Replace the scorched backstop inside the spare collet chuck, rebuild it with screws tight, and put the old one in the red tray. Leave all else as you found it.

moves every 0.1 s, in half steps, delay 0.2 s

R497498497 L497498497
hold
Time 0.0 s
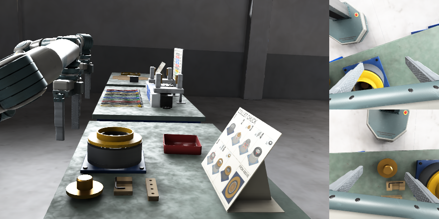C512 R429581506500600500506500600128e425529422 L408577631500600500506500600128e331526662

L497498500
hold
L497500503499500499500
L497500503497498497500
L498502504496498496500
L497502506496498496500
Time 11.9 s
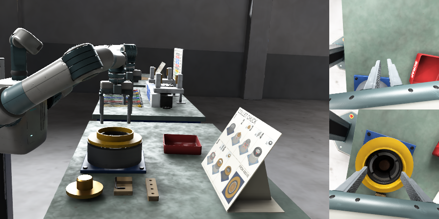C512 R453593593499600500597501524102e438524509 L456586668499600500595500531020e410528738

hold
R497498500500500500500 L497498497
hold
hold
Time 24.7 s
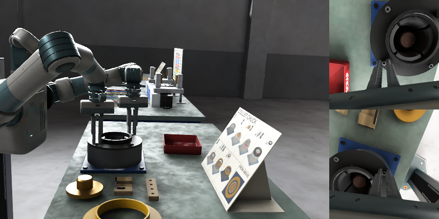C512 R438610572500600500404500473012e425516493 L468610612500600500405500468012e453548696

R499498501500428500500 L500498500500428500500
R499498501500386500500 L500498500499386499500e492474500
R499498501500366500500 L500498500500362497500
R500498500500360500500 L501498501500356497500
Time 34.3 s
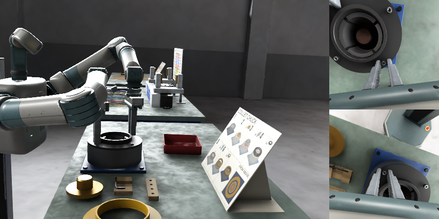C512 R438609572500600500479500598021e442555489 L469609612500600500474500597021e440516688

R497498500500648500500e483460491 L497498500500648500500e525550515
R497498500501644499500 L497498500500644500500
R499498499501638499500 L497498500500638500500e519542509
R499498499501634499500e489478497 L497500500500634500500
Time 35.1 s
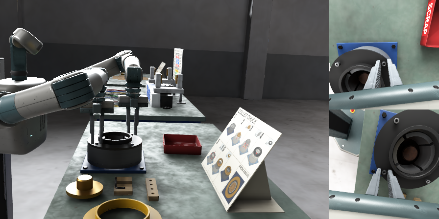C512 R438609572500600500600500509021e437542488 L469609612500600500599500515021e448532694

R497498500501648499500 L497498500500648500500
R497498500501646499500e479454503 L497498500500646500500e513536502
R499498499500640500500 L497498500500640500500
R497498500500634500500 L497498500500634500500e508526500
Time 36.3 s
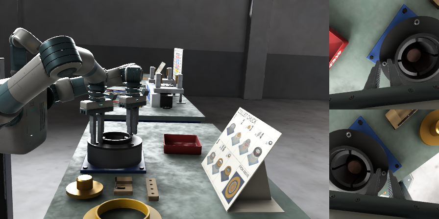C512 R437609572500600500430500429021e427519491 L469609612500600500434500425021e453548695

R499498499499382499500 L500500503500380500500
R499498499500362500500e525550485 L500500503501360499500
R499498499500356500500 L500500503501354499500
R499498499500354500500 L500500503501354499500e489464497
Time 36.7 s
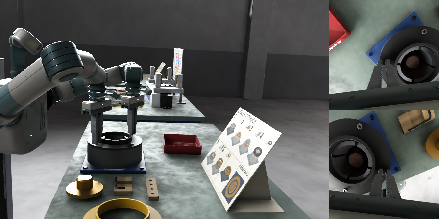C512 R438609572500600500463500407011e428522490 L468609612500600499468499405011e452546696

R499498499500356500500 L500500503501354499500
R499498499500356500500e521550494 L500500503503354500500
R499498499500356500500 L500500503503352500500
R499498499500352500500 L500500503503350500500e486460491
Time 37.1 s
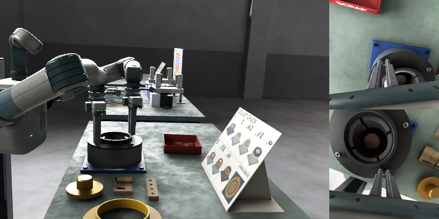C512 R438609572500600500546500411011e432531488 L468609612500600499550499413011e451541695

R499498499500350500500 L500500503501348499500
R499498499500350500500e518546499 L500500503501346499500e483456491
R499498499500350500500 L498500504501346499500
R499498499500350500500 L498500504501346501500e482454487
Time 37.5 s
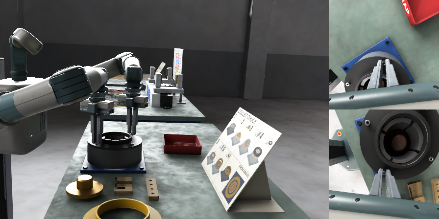C512 R438609572500600500598500479011e436539488 L469609612500600500598500483011e448534694

R499498499500348500500 L498500504501346501500
R499498499499348499500e517544504 L498500504501344501500
R499498499499350499500 L500500503503346500500
R499498499500352500500 L498500504503348500500e477450475
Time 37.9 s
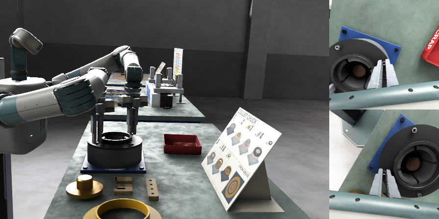C512 R438609572500600501578500563011e439547488 L469609612500600499575501566011e445527693

R499498499500354500500 L500500503503352500500
R499498499500356500500e514542506 L500500503501352499500e473446471
R499498499499356499500 L500500503501352499500
R499498499499356499500 L500500503501352499500e470446465
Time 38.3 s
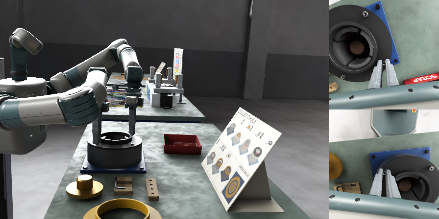C512 R438609572500600500501500600011e442554489 L469609612499600500497500600011e441518689

R499498499500356500500 L500500503501354499500
R499498499500356500500e511540512 L500500503500354500500e466444455
R499498499500360500500 L500500503500360500500
R499498499499398499500 L500500503501396499500
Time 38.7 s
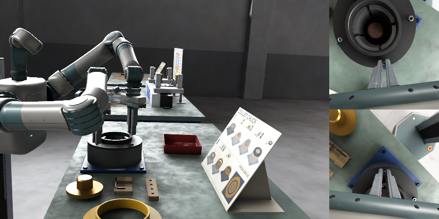C512 R438609572500600500425500567011e444561490 L469609612500600499422500563011e436509684

R499498499499444499500 L500500503503442500500
hold
hold
hold
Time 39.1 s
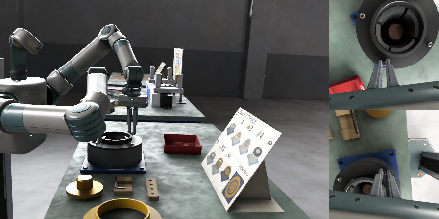C512 R438609572500600500402500518011e445567492 L469609612500600499401500513011e431502678

hold
R499498499500550500510 L499500501500548500510e526538531
R499498499500598500500 L500500503500596500500
R497498500500636500500e488462487 L500500503500634500500
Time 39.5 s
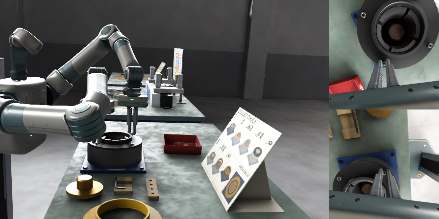C512 R438609572500600500402500517011e445567492 L469609612499600500401499512011e431502678

R497498503500646500500 L500498503499644499500
R496498501500648500500e485452487 L497496503499646499500
R497498500500646500500 L496498501500646500500
R497498500500646500500 L497498500500646500500e530554521
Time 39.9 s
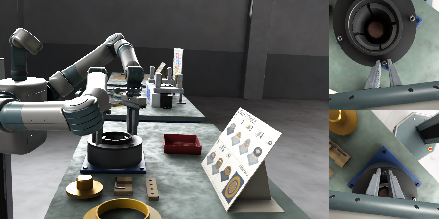C512 R438609572500600500441500580021e444561490 L469609612500600500436500577021e437511686

R499498501500646500500 L500500500500646500500
R499498501500648500500 L500498500500648500500e525550515
R497498500500648500500 L497498500500648500500
R497498500501648499500e482458489 L497498500500648500500e524546511
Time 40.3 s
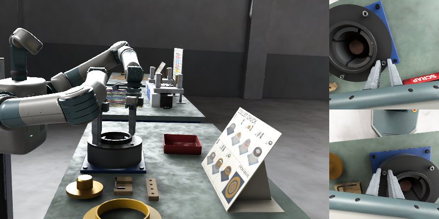C512 R438609572500600500523500597021e442554489 L469609612499600500517500598021e442521691

R499498499501646499500 L497500500500646500500
R500498500501646499500e482456495 L497500500500646500500
R499498501500646500500 L499500501500646500500e518544508
R499498501500648500500 L499498501500646500500
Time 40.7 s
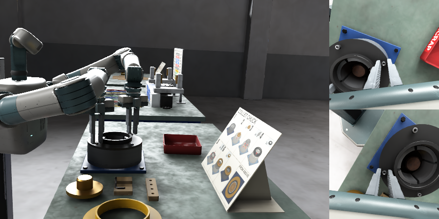C512 R438609572500600500589500545021e439546488 L469609612499600500587500550021e446529693

R497498500500648500500 L499498501499648499500e515540505
R497498500501648499500 L497498500499648499500
R497498500501648499500e479454501 L499498499499648499500
R497498500501646499500 L497500500500646500500
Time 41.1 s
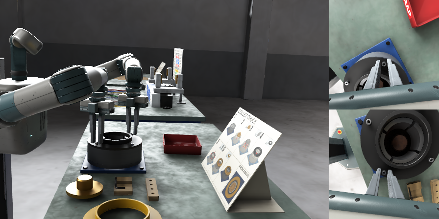C512 R438609572500600500592500460021e436539488 L469609612500600500594500465021e449536695

R497498500500646500500 L499498499500646500500e513534499
R497498500500640500500 L499500501500640500500e507520499
R500498500500634500500 L499498501500634500500
R500498500500634500500e478454512 L497498500500634500500e507520499
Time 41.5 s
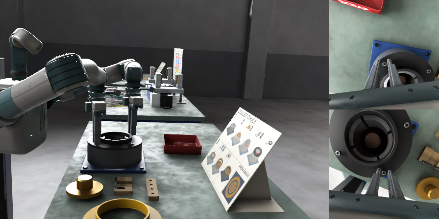C512 R437609572500600500529500404021e432531488 L469609612500600500534500406021e451543696

R497498500500638500500 L499498499499638499500
R497496500499610499500 L497500500499610499500
R497498500499564499479 L497500500500564500479
R499498501500492500500 L499498501500492500500e499496499
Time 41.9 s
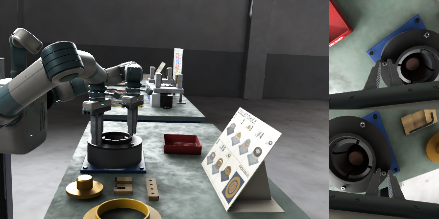C512 R438609572500600500451500413021e428523490 L469609612500600500456500410021e452546696

R497500500500426500500 L500498503500426500500e494480497
R497498497500380500500 L500498503501380499500
R499498499500360500500 L500498503501360499500e492470497
R497498497500356500500 L500498503501354499500
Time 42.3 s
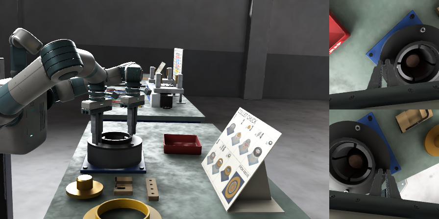C512 R438609572500600500458500409011e428521490 L468609612500600499463499407011e453547696

R497498497500354500500e524550491 L500498503501354499500e486464494
R497498497500354500500 L500498503503352500500
R497498497500354500500 L500498503503352500500e488460492
R497498497500354500500 L500498503500352500500
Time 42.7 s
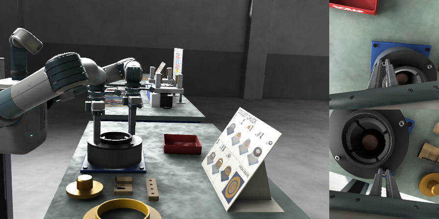C512 R438609572500600501540500408011e432530488 L468609612500600499544499410011e451541695

R497498497497352500500e521548499 L500498503501350499500e485460492
R497498497497350500500 L500498503501348499500
R499498499499348499500e520546501 L498498504503346500500e484456488
R499498499500346500500 L498498504501346501500
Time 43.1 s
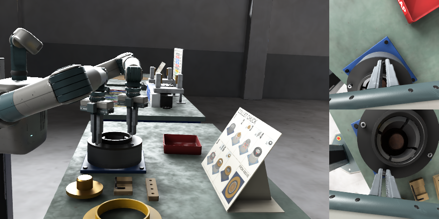C512 R438609572500600501596500470011e435538487 L468609612500600500597500475011e449535695

R499498499500346500500 L498498504501346501500e481452485
R497498497500348500500 L498498504501346501500
R499498499499348499500e515546505 L498498504503346500500e478448476
R499498499499350499500 L498498504503346500500
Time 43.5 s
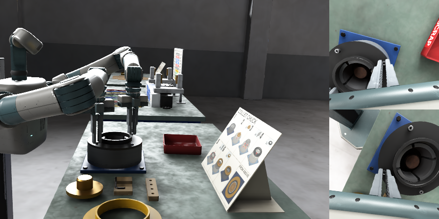C512 R438609572500600501582500557011e439546488 L469609612500600499580501560011e446528693

R499498499499350499500 L498498504503348500500e476448474
R499498499499354499500 L498498504501350499500
R499498499499356499500e514542509 L498498504501352499500e473448468
R499498499499356499500 L498498504500352500500
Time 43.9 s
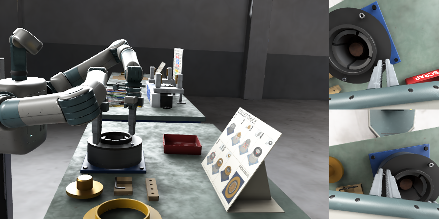C512 R438609572500600501508499600011e441554489 L469609612500600500504500600011e442519690

R499498499499356499500e512540510 L499498501501354501500e471446459
R499498499499356499500 L499498501501354501500
R499498499499356499500e512542513 L499498501503352500500
R499498499499360499500 L500498503501358499500
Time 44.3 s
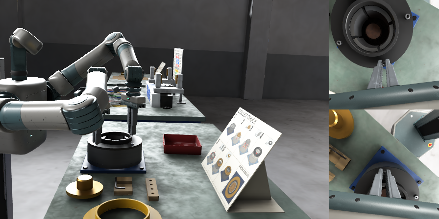C512 R438609572500600500430500572011e444561490 L469609612499600499427500568011e437510685

R499498499500398500500 L500498503501398499500
R499498499500444500500 L500498503501444499500
hold
hold
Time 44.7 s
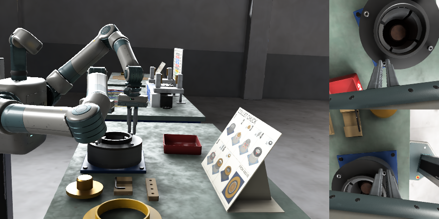C512 R438609572500600501400500507011e446568493 L469609612500600499400500501011e431501678

hold
hold
R499498499497550500510e496480496 L499500501501550499510
R499500499497598500500 L499500501501598499500e541558547
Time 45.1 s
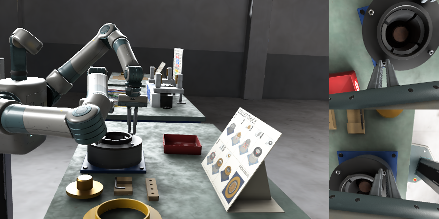C512 R438609572500600501400500502011e446569493 L469609612500600499400500496011e430500677

R499500499497636500500 L499500501500634500500
R499498499500646500500 L500498503500644500500e547572551
R499498499500650500500 L501498501500646500500
R499498499500650500500e485456487 L499498499500646500500e534558531
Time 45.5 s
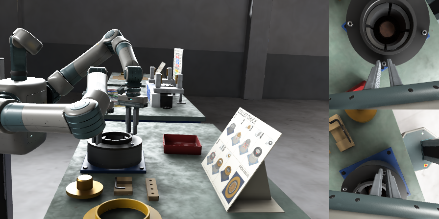C512 R438609572500600500415500553011e445564492 L468609612500600500413500549021e435507683

R497498500500650500500 L497498500500646500500
R497498503500648500500 L497498500500648500500e529554522
R496498501500646500500 L499498501500648500500
R497498500500646500500e483458491 L499500501500648500500e526550514
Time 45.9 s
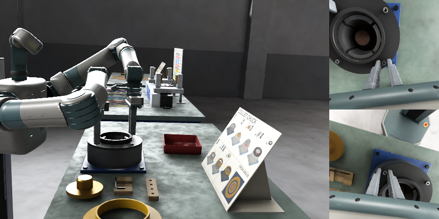C512 R438609572500600500487500599021e443557489 L469609612500600500481500598021e441517689

R499498499500648500500 L499500501500646500500
R497498500500648500500 L497498500500646500500e521546511
R499498501501648499500 L497498500500646500500
R499498501501646499500e482456495 L497498500500646500500e520542506
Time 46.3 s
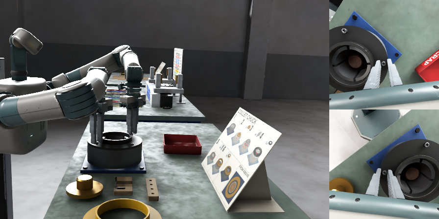C512 R438609572500600500568500574021e440549488 L469609612500600500563500577021e445526693

R497498500501646499500 L499500501500646500500
R497498500500646500500 L499498501500648500500e517540504
R497498500500648500500 L499500501500648500500
R500498500500648500500e480456502 L497498500500648500500e515538502
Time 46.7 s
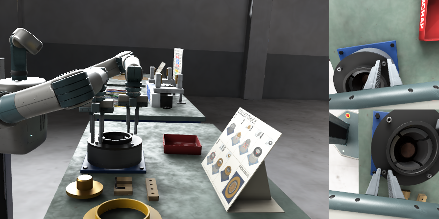C512 R437609572500600500600500496021e437542488 L469609612500600500600500502021e448533694

R500498500500648500500 L499498499499646499500
R497498500501646499500 L499498499499646499500e513536502
R497498500500640500500 L497500500500640500500e510528502
R497498500500634500500 L499500501500636500500e507518499
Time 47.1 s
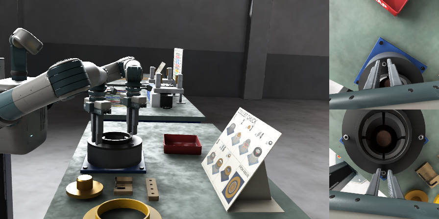C512 R438609572500600500561500421021e434534488 L469609612500600500565500424021e450540695

R499498501500634500500 L497498500500634500500
R499498501499638499500e477452513 L497498500500638500500e511526500
R497498500499610499500 L497498500499608499500
R497498500499564499479 L499500501500562500479
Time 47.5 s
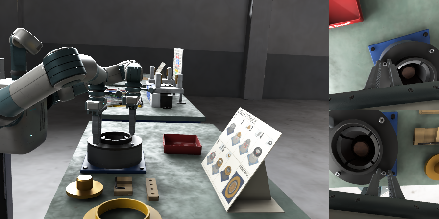C512 R438609572500600500484500401021e430526489 L469609612500600500490500401021e452544695

R497498500500490500500 L500498500500490500500
R497498497500424500500 L500498500500424500500e496484498
R497498497500376500500 L501498501501378499500
R496498498500356500500e525552488 L501498501501356499500e489466500
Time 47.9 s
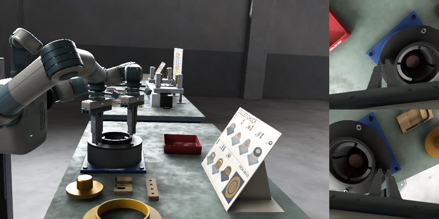C512 R438609572500600500456500410012e428522490 L468609612500600500462500408011e453547695

R496498498499350501500 L500498503501350499500
R496498498499350501500 L501498504501348499500e487462495
R496498498499350501500 L501498504501350499500
R497498497499348501500e521550494 L501498504501350499500e486460494
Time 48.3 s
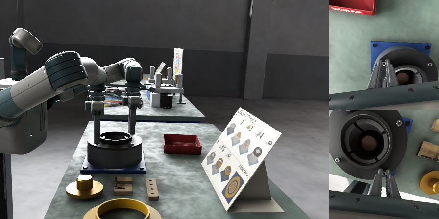C512 R438608572501600500536500407011e432529489 L468609612500600499541500409011e451542695

R497498497499348501500 L501498504501348499500
R497498497500348500500 L501498504503348500500e485458489
R497498497500350500500 L500498506503348500500
R497498497500350500500e518548499 L500498506503348500500e482454487
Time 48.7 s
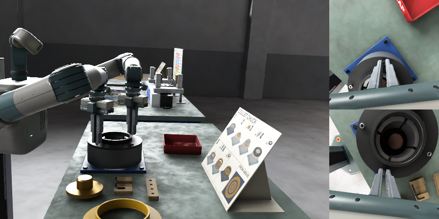C512 R438608572500600501595500468011e435537488 L468609612500600499596500473011e449535695

R497498497497350500500 L498498504503348500500
R497498497497348500500 L498498504503348500500e481452482
R499498496499348499500 L498498504503350500500
R499498496500348500500e515546505 L498498504501350501500e477450478
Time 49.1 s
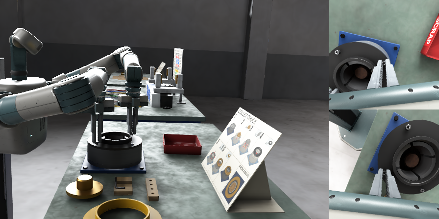C512 R437608572500600501585500552011e438545488 L469609612500600499582500557011e446528693

R500498497500350500500 L498498504501348501500
R500498497499350499500 L498498504501348501500
R499496499499350499500e515544511 L497498503503348500500e473448471
R499496499499350499500 L497496503503348500500
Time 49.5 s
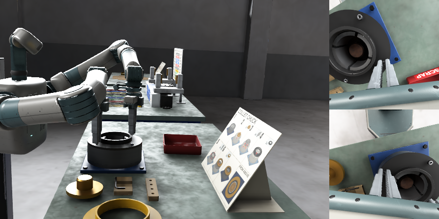C512 R437608572499600501513499599011e441553488 L469609612500600499508501600011e442519690

R499496499499350499500 L499496501501350499500e466442460
R499496499500352500500 L499496501500350500500
R499496499500352500500e511542512 L499498501500352500500e464442452
R499496499500354500500 L499498501500352500500
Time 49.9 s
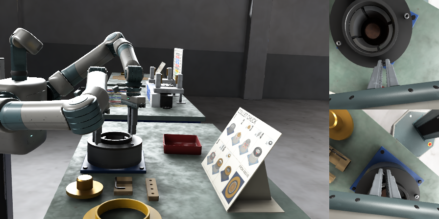C512 R437608572500600500431500573011e444561490 L469608612500600500428500569011e437510685

R499496499500386500500 L499498501501386499500
R497498500500434500500 L499498501501434499500
L499498501
hold
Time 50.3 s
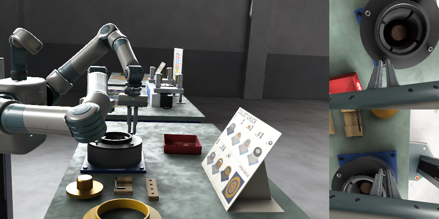C512 R438608572499600500400499504011e446567493 L469608612499600500400499498011e430501677

hold
hold
R497498500499500499510e497488497 L499496501499500499510
Re495480491
R499494501e493474487 L499494501
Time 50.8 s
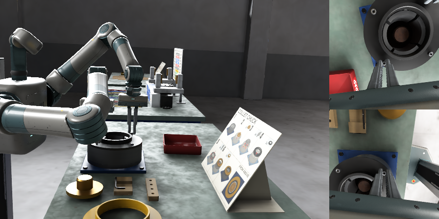C512 R438608572499600500400499498011e446569493 L469608612499600500400499492011e429500676

R499492501500508500500e492472488 L497492500500508500500
R499490501500548500500e491466490 L497490500500548500500
R499488501500594500500e488460487 L497488500500594500500e541554547
R500484500501628499500e484454485 L499486501500628500500e549570559
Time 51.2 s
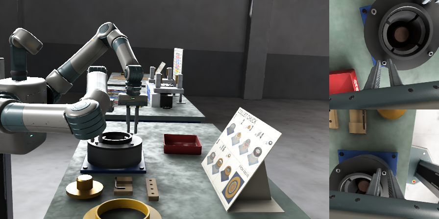C512 R437608572500600499400500499021e445564492 L469608612500600499400500493021e429499677

R501482499500642500500e482450484 L496484504500640500500e545570554
R507486493500646500500e480454481 L491488508500642500500e535560547
R515492489500646500500e478460479 L481492512500644500500e527554544
R523496484501646499500e477468475 L470496517500644500500e522550545
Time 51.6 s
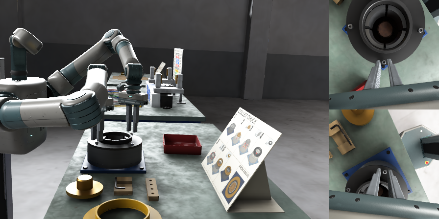C512 R438606572500600500419500559021e443556490 L469606612499600500416500554021e435508685

R535498482501646499500e476472474 L461498520500644500500e518548546
R545498481501646499500e478474476 L453498519500644500500e514544544
R552498482500646500500e482476484 L444498519500644500500e511542541
R559498487500646500500e486478491 L437500514500644500500e510540534
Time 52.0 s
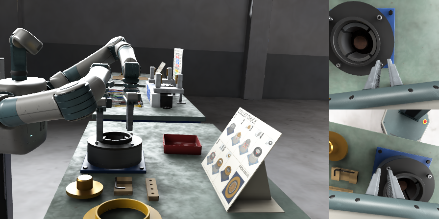C512 R442605569500600500492500600021e439549486 L464605615500600500485500599021e438516693

R564498493500646500500e493476501 L432500509500644500500e512538525
R568498500501646499500e497476511 L429498500500644500500e515536513
R569498507500646497500e503474521 L427498491501644501500e518532502
R566498515499644499500e509474530 L431498484501642501500e523532490
